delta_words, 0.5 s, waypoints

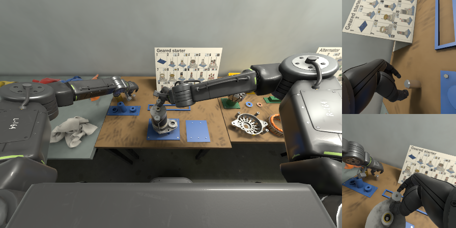R -55 417 351, -49 87 1, 1 0 100, 20, tips 13 17 104, 13 62 105, 5 37 62, -8 34 55, -18 33 49. L -251 556 540, -29 93 23, -62 0 -79, 21, tips 13 -16 104, 13 -63 106, 5 -37 63, -8 -34 56, -18 -33 50. Base. Head 0 56. Camera 623, 0 83 56, 100 0 0

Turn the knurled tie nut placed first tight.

R down 3 away 1 ccw 24 close 1t500500501i500500500m500500500r500500500l500500500 L right 0 close 1t500500500i500500500m500500500r500500500l500500500 B500500500 E500499
